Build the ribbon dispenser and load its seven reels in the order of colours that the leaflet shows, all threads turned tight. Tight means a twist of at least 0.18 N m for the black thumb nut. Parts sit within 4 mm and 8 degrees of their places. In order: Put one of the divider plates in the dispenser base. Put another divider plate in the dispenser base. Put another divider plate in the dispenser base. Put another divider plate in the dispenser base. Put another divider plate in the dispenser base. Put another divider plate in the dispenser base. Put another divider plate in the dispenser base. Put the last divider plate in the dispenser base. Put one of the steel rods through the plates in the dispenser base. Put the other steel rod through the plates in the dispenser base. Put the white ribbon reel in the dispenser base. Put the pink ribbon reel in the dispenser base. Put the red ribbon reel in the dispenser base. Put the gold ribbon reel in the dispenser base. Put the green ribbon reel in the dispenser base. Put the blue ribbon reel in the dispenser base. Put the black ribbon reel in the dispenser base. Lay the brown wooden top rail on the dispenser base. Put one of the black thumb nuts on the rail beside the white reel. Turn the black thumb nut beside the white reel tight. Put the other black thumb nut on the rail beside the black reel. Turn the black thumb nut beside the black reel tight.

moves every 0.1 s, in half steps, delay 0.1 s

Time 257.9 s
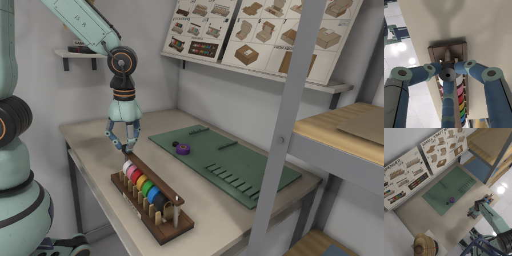C522 R458583411500600500600500491022t500481645i517509645m484510646e390466398

R500498500502620500500
R498498500502618500500
R498498500500622500500t500511495i485494492m516488490
R500498500500622500500
R500498500500620500500
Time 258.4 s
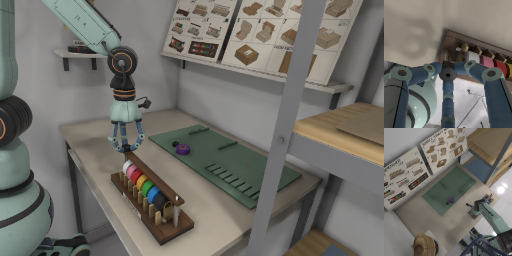C522 R458583411500600500534500406022t500481645i516510645m484509646e390466398

R500498500500618500500
R500498500500618500500
R500498500500620500500t500509496i488495494m512490493
R500498500500620498500t500503499i496498498m504497498
R500498500500612498500t500499500i501501500m499501500
